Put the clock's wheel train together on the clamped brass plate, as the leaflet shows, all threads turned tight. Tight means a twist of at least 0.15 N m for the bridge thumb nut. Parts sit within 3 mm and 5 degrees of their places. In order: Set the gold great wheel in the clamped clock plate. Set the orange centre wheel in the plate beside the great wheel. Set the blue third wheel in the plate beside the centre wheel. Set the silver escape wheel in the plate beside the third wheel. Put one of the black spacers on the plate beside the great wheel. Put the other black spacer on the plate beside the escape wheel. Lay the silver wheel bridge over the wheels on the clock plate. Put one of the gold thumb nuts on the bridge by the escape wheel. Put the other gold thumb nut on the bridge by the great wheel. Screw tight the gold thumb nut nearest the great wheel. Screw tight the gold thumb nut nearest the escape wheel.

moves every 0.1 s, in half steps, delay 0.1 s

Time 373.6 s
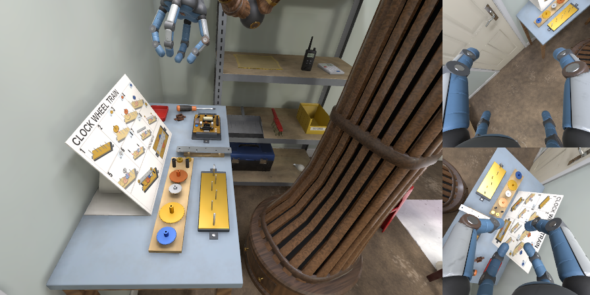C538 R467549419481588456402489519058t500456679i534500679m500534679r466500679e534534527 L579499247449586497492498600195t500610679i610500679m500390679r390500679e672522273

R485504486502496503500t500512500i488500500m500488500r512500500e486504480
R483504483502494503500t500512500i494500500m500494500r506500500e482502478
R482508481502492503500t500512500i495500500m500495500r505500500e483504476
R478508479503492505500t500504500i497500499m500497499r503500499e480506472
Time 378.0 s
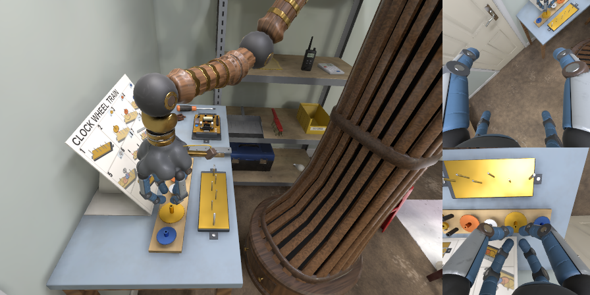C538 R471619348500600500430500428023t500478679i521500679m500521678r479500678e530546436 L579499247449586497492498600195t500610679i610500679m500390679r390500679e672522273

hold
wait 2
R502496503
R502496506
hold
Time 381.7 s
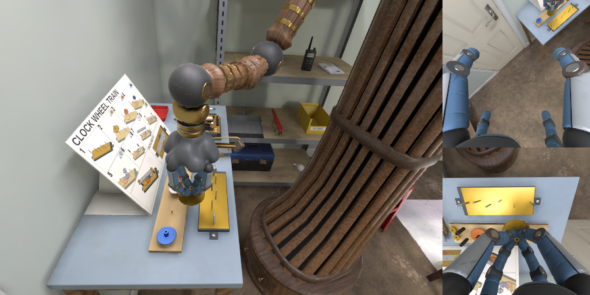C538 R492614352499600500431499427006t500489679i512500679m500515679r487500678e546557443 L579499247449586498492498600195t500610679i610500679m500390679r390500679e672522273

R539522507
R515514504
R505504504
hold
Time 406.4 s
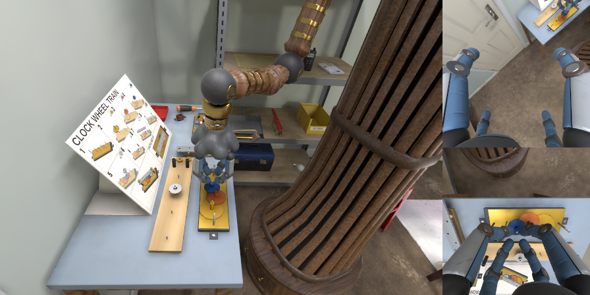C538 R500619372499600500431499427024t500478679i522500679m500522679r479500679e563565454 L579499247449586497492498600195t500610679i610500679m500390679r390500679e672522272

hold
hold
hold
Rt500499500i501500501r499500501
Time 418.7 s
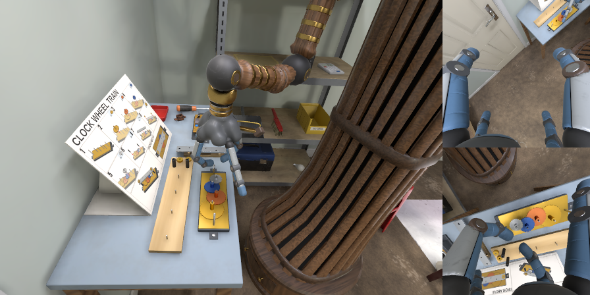C538 R503616379500600500413499452024t500478662i642500661m500522662r357500660e571566456 L579499247449586497492498600195t500610679i610500679m500390679r390500679e672522272

hold
Rt500499501m500500501
Rt500489508i497500503m500511508r505500504
Rt500464518i484500512m500533517r516500512
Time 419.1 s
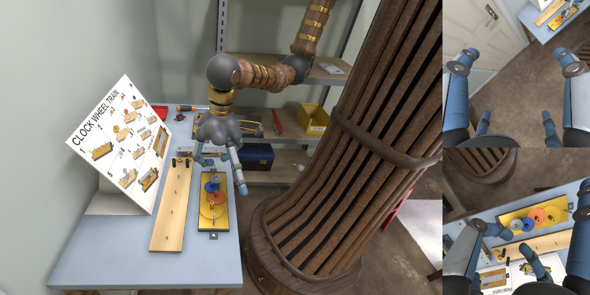C538 R503616379500600500413500452025t500478663i646500657m500522663r354500658e571566456 L579499247449586497492498600195t500610679i610500679m500390679r390500679e672522272

Rt500440519i472500518m500567518r528500518
Rt500435508i471500516m500571508r529500516
Rt500453498i479500510r521500510
Rt500472495m500527495
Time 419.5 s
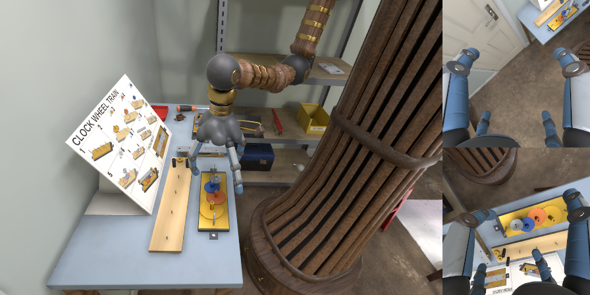C538 R503616379500600500413500452164t500409683i617500676m500593683r384500676e571566456 L579499247449586497492498600195t500610679i610500679m500390679r390500679e672522272

hold
hold
R496500505t500506499i496500500m500498499r503500500
R491500509500498500500t500513500i491500500m500492500r509500500
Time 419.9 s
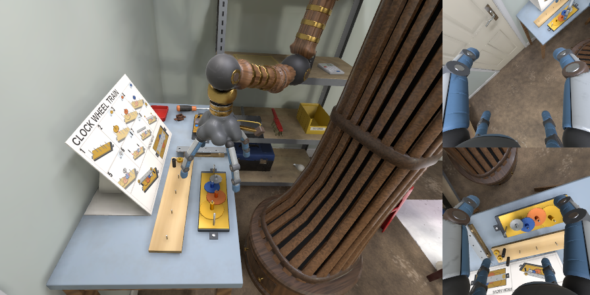C538 R503616379500600500413500451195t500390679i610500679m500609679r390500679e571566456 L579499247449586497492498600195t500610679i610500679m500390679r390500679e672522272

R488498511500496500500t500512500i488500500m500489500r512500500
R486498515500494500500t500509500i488500500m500489500r512500500
R484500516500494500500t500505500i488500500m500489500r511500500
R485500513500496500500t500504500i488500500m500489500r511500500
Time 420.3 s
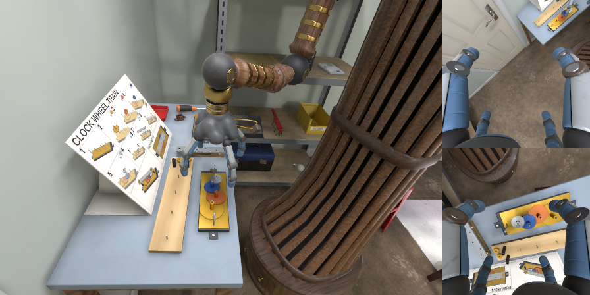C538 R500616382500600500414500448170t500406679i596500679m500596679r405500679e570566456 L579499247449586497492498600195t500610679i610500679m500390679r390500679e672522272

R485500513500496500500t500504500i488500500m500489500r511500500
R486500515500494500500t500506500i488500500m500489500r511500500
R486500515500494500500t500507500i488500500m500489500r512500500
R486500515t500508500i488500500m500489500r512500500
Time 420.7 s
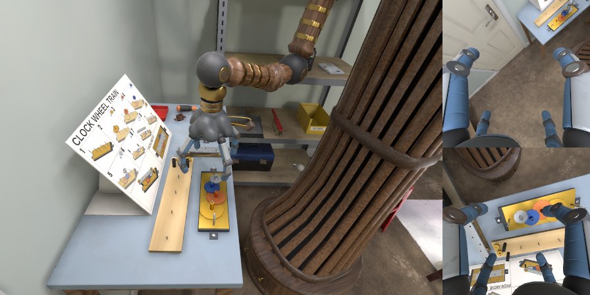C538 R496617384500600500416500445150t500412679i581500679m500582679r418500679e568566457 L579499247449586497492498600195t500610679i610500679m500390679r390500679e672522272

R486500515498496501500t500509500i488500500m500489500r512500500
R485502513498494501500t500509500i488500500m500489500r512500500
R485502513500494500500t500509500i488500500m500488500r512500500
R484500516500496500500t500509500i488500500m500488500r512500500
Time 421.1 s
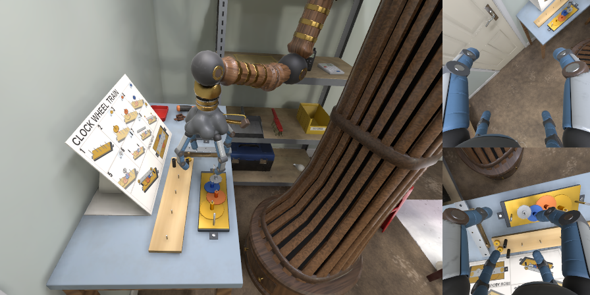C538 R493617387500600500419500442126t500423679i566500679m500569679r433500679e567566457 L579499247449586497492498600195t500610679i610500679m500390679r390500679e672522272

R484500516501496502500t500510500i488500500m500488500r512500500
R486502515501494502500t500512500i488500500m500487500r512500500
R488502514500494500500t500512500i488500500m500487500r512500500
R486502515500496500500t500512500i488500500m500487500r512500500
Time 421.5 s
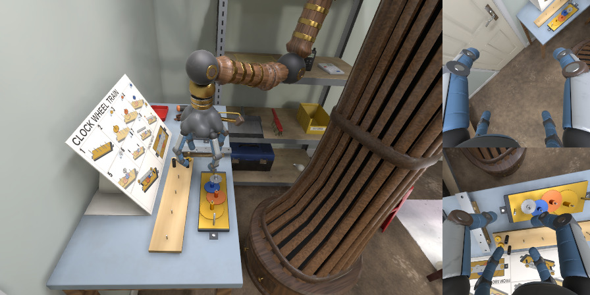C538 R489618390500600500421500439097t500437679i551500679m500553679r448500679e566566458 L579499247449586497492498600195t500610679i610500679m500390679r390500679e672522272

R485502513500496500500t500513500i488500500m500487500r513500500
R485502513500494500500t500513500i488500500m500487500r513500500
R486502515500494500500t500513500i488500500m500487500r513500500
R486502515500496500500t500513500i487500500m500486500r513500500
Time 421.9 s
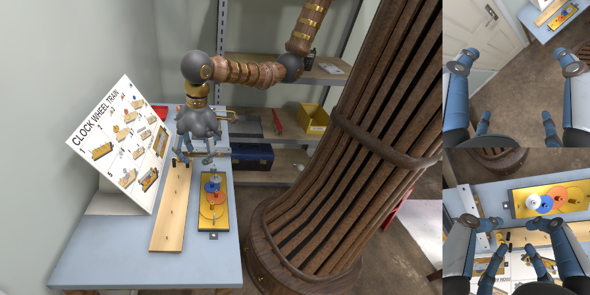C538 R486619392500600500424500435065t500453679i537500679m500538680r463500679e565565458 L579499247449586497492498600195t500610679i610500679m500390679r390500679e672522272

R486502515500496500500t500513499i487500499m500486499r513500499
R486502515498494501500t500513499i494500499m500493499r507500499
R485502513t500512500i494500500m500494500r506500500
R485502513500496500500t500503500i498500499m500498499r502500499
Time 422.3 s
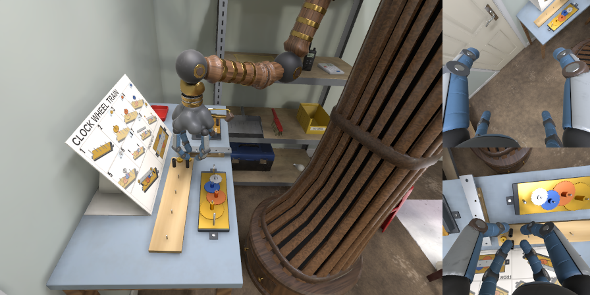C538 R482619395500600500426500433035t500470679i525500679m500525679r475500679e564565458 L579499247449586497492498600195t500610679i610500679m500390679r390500679e672522272

R486502515500494500500t500501498i492500497m500492497r508500497
R486504515500494500500t500502500i499500500m500499500r501500500
R486504512500496500500i500500501
R488502511500496500500m500502501
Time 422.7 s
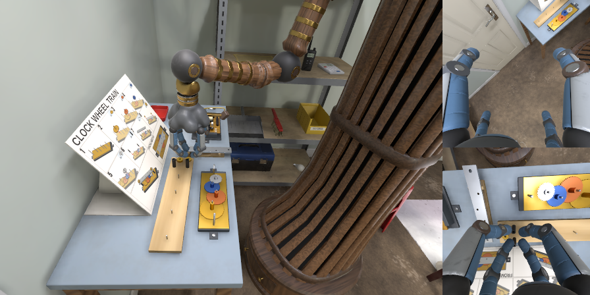C538 R479620398500600500429500430026t500474678i520500678m500520678r480500678e562565459 L579499247449586497492498600195t500610679i610500679m500390679r390500679e672522272

R493500510i500499500m500499500r501500500
R496500508t500503498i495500497m500494497r506500497
R498500504t500502500i501500500m500501500r499500500
R500500503t500502499i498500499m500499499r502500499
